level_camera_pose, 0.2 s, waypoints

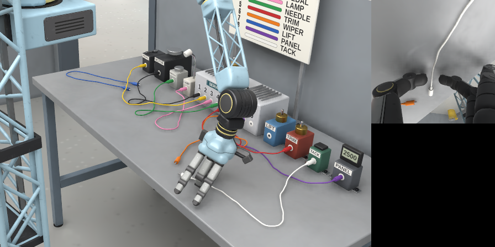R 95 854 1309, -27 96 4, -46 -9 -88, 24, tips 0 -25 158, 30 119 162, 0 22 160, -30 125 157. Camera 866, 2 45 89, 100 -4 0
R524713577473596504454491412024t500500500i500500500m500500500r500500500

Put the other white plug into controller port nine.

R524714577473596504454491412024t500500501i500502498
